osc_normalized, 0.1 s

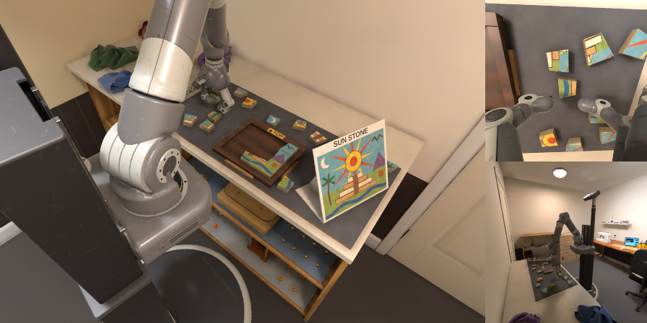R 474 327 874, -1 4 -100, -12 99 4, 38, tips 0 -32 158, 30 125 157, 0 29 161, -30 123 158. Base. Camera -64 -411 1570, 46 49 -74, 75 -66 3

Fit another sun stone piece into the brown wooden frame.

[0.002, 0.005, -0.004, 0.000, 0.000, 0.000, 0.50, 0.000, 0.000, 0.000, 0.000, 0.000, 0.000, 0.000, 0.000, 0.000, 0.000, 0.000, 0.000, 0.000, 0.000, 0.000]
